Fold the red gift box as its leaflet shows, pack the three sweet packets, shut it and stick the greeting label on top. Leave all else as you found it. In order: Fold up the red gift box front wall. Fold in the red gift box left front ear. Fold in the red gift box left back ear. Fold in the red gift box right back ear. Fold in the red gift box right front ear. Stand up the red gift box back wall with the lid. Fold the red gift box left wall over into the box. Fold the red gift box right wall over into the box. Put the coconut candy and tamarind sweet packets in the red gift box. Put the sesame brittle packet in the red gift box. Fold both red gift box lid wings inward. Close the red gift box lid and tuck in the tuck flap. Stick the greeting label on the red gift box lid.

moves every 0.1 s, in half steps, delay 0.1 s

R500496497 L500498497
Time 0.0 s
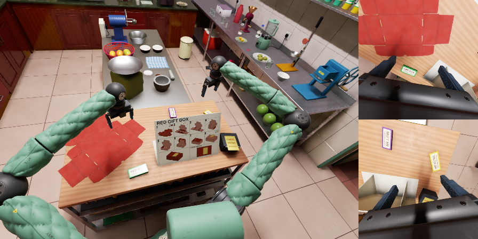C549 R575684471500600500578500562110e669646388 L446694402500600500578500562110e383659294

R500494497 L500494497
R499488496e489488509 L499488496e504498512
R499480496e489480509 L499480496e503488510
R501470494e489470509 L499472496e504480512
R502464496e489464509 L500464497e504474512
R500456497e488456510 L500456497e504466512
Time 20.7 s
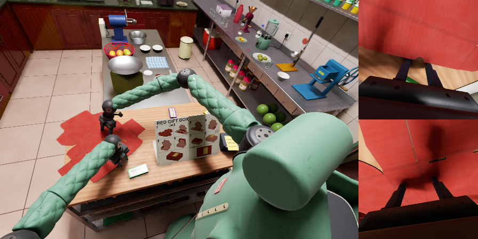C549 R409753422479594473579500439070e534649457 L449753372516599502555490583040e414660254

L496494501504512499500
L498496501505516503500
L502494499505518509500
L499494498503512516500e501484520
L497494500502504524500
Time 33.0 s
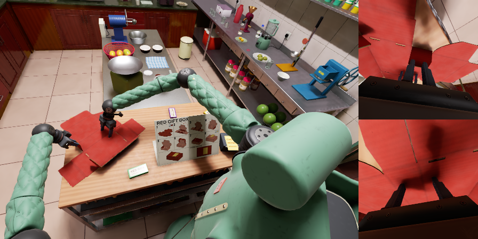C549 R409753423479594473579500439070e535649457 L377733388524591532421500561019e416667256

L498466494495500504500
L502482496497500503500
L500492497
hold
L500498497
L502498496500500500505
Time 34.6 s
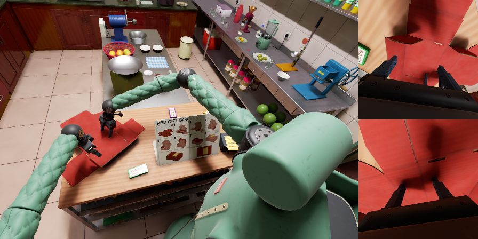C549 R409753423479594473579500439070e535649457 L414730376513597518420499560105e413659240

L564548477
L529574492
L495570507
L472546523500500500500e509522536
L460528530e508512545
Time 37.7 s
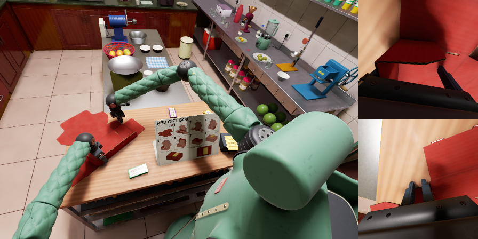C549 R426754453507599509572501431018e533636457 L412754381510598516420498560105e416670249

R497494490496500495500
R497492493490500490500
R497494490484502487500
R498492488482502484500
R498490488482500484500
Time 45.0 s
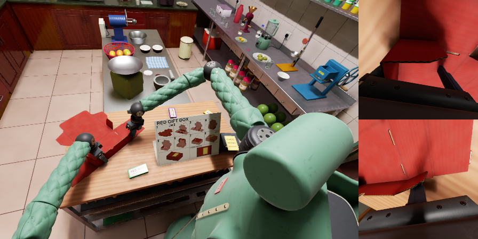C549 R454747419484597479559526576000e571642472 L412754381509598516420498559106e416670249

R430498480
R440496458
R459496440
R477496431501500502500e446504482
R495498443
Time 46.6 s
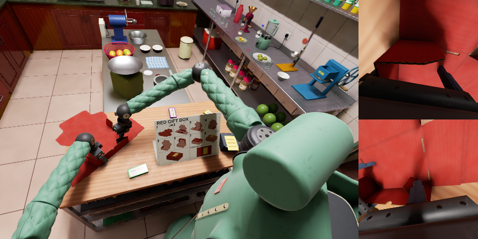C549 R438744411484597480558526577000e555643467 L412754381509598516420498560105e416669249

R521438535502500499500e528482509
R506430526501498494513e508478504
R471452534500498487500e457484488
R437486543500498477525e406502470
R421498549500498474500e388510460
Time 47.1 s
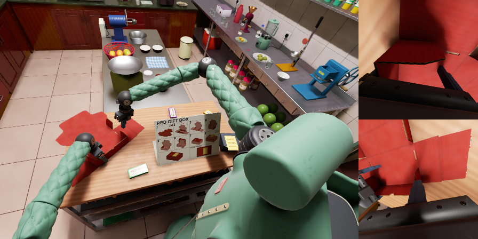C549 R439730422488597480558523578000e559636469 L412754381509598516420498560105e416670249

R419502550501498473515e377514450
R421500552503496475500e379518443
R424500552501496476512e376524433
R422500553503498475500e368530419
R430506547503498475500e369536408
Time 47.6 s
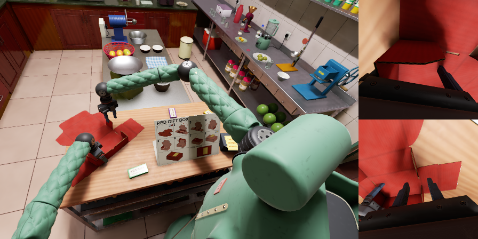C549 R417730436513597480560509580048e531638456 L412754381509598516420498560105e416669249

R458532524502498483500e398550425
R484548505502500493481
R503552495
R509550485502500499468
R509538485
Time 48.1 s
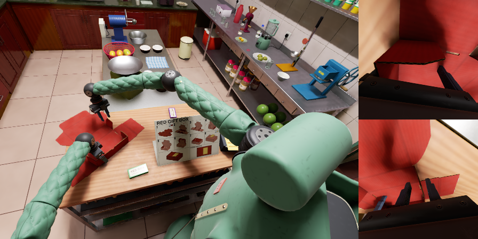C549 R407739442526595481560500580029e513646443 L412754381509598516420498560105e416669249

R506528488
R502510493
hold
hold
R502498499500500500484
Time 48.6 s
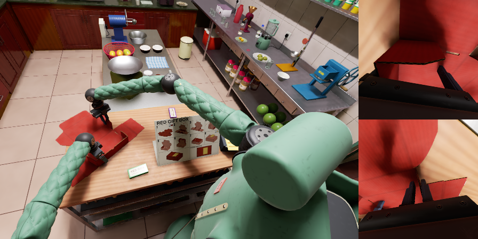C549 R408746439526595481560500580016e513650442 L412754381509598516420498560105e416669249

hold
hold
hold
hold
hold
R507488492500500503507
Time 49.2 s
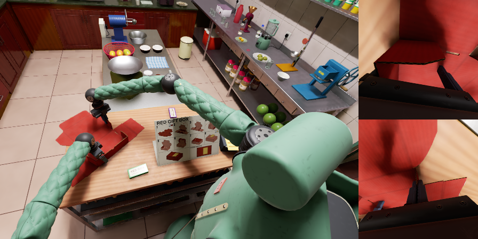C549 R408746440526595481560500580002e513650442 L412754381509598516420498560105e416669249

R514480486
R524472478e504486505
R530468470e505488506
R530472468497498500507e513492510
R528480467502496506500
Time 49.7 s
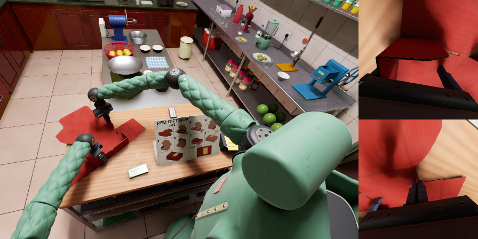C549 R413742437523596483561499579004e519644447 L412754381509598517420497560105e416669248

R523486471514496520500
R524492470525498534500
R526494471530498543500
R526496471530496543500e547472526
R526504471532496543500
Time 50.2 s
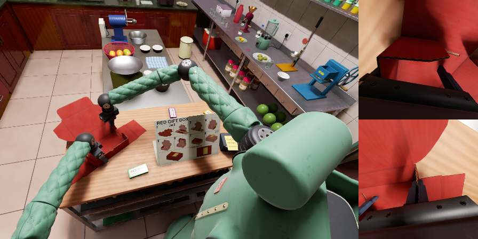C549 R419740432495600505561499580004e534635458 L412754381510598516420498560105e416669249

R524510470532496543500
R523518474528496541500
R520524476527496537500
R515530480519496526500e505536503
R509536485509496514500e493532498
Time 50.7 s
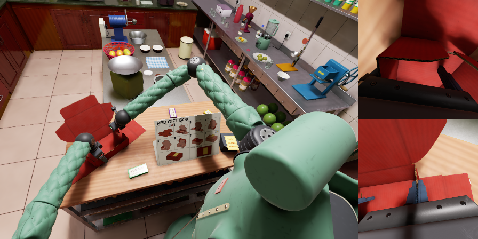C549 R425740427457584533561499580004e545633463 L412754381510598516420498560105e416669249

R501544492501496504500e488532494 Le507526512
R498552494e484534493
R497548497e484526493
R502546496499498498500
R502542499
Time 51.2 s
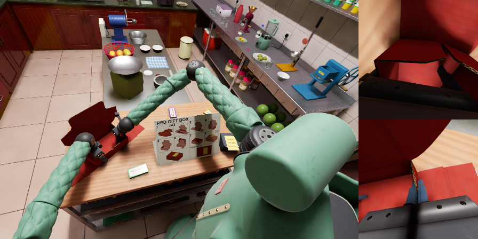C549 R426748426453581535560500580003e544639463 L412754381509598516420498560106e416670250

R502540499
R502532499
hold
hold
hold
L506516495
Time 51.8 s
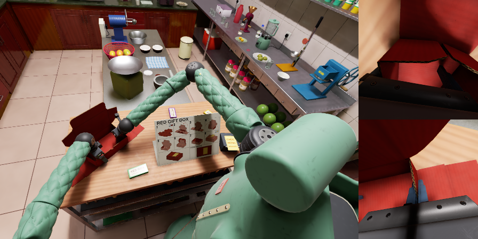C549 R426751426454582534560500580003e544641463 L412754381509598516420498560105e416670250

L508500494
L508468494
R503524497 L508432494
L503400495499498498500e489454499
L498396491499498498486e489448496
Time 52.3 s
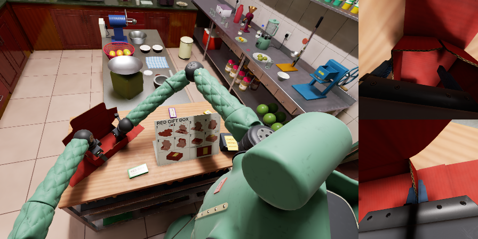C549 R426752426455583533559500580003e544640463 L413745380511598515420500560105e415667248

L480414475496500501500
L458442457492500506461
L439474441489500509500
L426492431485500510464e495480478
L423508424483500511500e496486480
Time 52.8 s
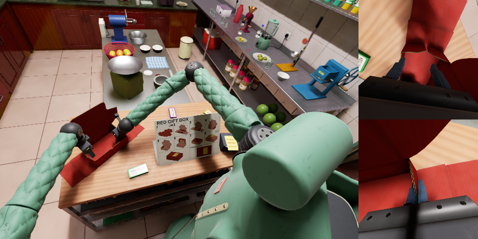C549 R426752426455583533559500580003e544640463 L403729370506599509420500559056e412655241

L425514427486500511489e496488480
L428530427488496510500
L435542432491494508494
L440552435492492506500
L443558436492490506494e504526486
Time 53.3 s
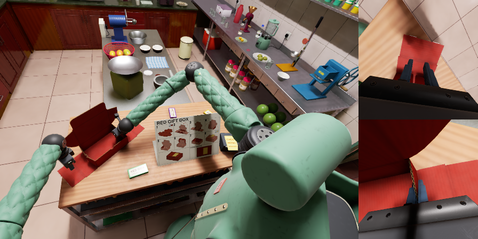C549 R426752426455583533559500580003e544641463 L383737350498600497418500557028e411652232

L451558442493492508500e504522492
L456554448493492508500e503522500
L474550467
L488538489
L500528497
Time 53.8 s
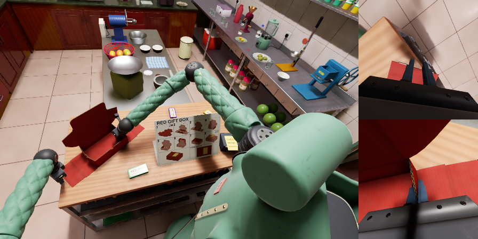C549 R426752426455583533559500581003e544641463 L372752338494599492414499552022e412657227

L502518499
L502508499
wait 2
L502502499
L501498502
L506498508500502500500
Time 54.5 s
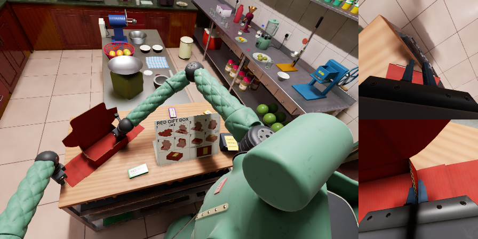C549 R426752426455583533559500581003e544641463 L372754338494599492414499552022e413660228

L514498514
L513498513
hold
L504496502497498497500
L504492502494498489500
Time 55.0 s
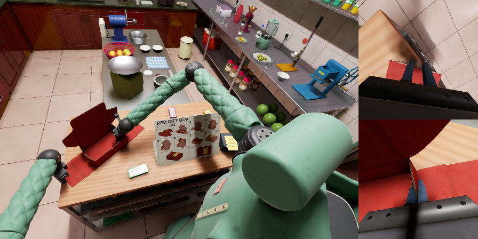C549 R426752426455583533559500581003e544641463 L374754340494599491415500552022e413660230

L505490503492498484500e501504546
L505490503489498480500
L505492503489500480500
L507494505490504485500
L505494506495510491500
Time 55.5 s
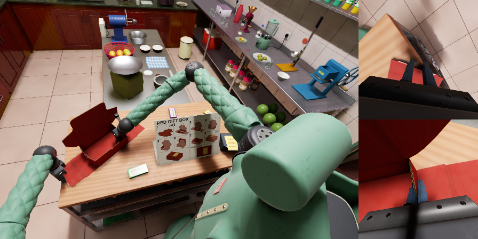C549 R426752426455583533559500580003e544641463 L374753340508598482415516551022e413660236

L505494506499516496500
L504496505505520496500
L501496504510522497500
L501496504521516501500
L504496505531506506500
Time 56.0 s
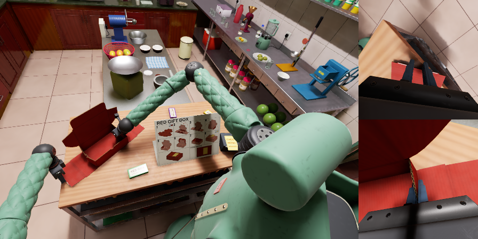C549 R426752426455583533559500580003e544641463 L374753340509598481425520563022e413660238

L508494507537498504500e501518448
L508492509536494499500e505522449
L508490509529494494500e505522468
L509492508520494489500
L510486510525492480500
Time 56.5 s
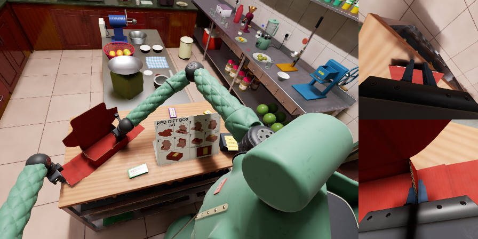C549 R426752426455583533559500580003e545641463 L374752341507599509424500565022e414663222

L514480514531492472500
L522472521528494474500
L531464534522498482500
L541472547509500492500
L542490551498500501500
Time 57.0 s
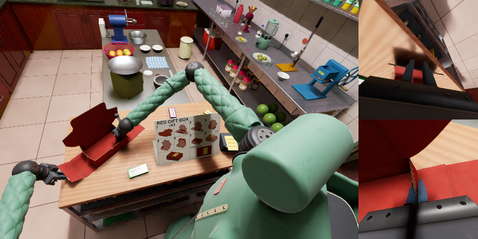C549 R426752426455583533560500580003e545641463 L377746345524592531420500560022e416669215

L534512542494500505500e498502551
L523536528492500506500e501508546
L517548517e503520542
L519556518497500503500
L518550519
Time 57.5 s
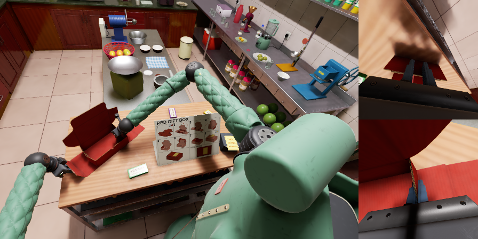C549 R426752426455583533560500580003e544641463 L383746353521594528420500560022e415668221

L509498514
L512474511502500499500
L514458511505502496500
L517448517
L518446519506502498500
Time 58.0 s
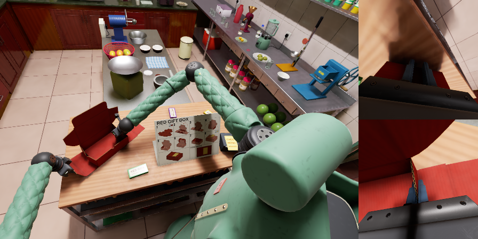C549 R426752426455583532560501580004e545641463 L385750356521594528420500560022e415669224

R502522499507498505507 L513454516506504498500
L505464506504506499500
R502520499503496503507 L500476500
hold
hold
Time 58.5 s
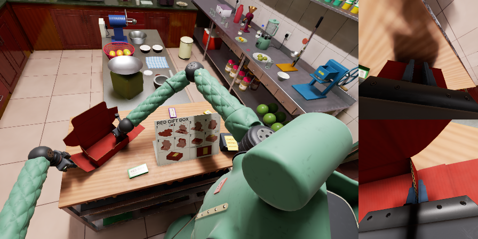C549 R426752426455583533560500580003e544641463 L387740358523593530422499562022e414667223

hold
R502520499503498503507
hold
hold
L502496499501502502503
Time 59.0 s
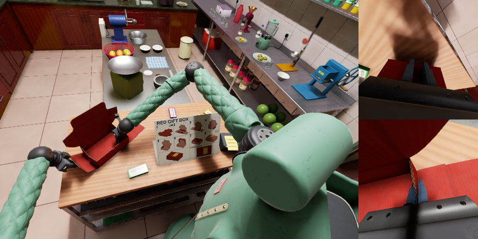C549 R426752426455583534560500580003e544641463 L387740358523593530422499562022e414667223

L502496499503508503503e500500513
L504494499504516505507
L510490500509528508500
L512488498514542511508
L513488497517552515500
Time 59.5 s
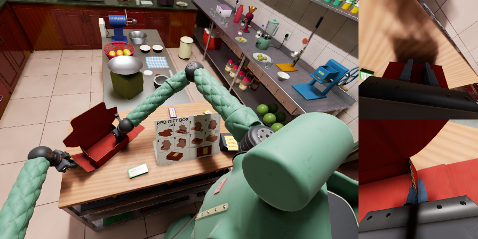C549 R426752426455583534560500580003e544641463 L388739358523593530430494572029e414666222

L514488499518558519508e501508504
L514488501519558520500e501506504
L513490503522560521510e503512503
L511494504523558522500e504518499
L508498507525556524507e504520502
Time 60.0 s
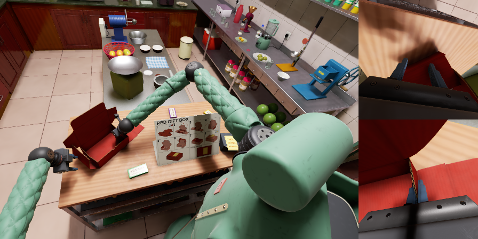C549 R426752425455583533559500581003e544641463 L391736358523591534478471593055e415667219

L509500511523556525500
L510500518523556528500
L511500527522552531500
L511502532521546529503
L516504536516532526500
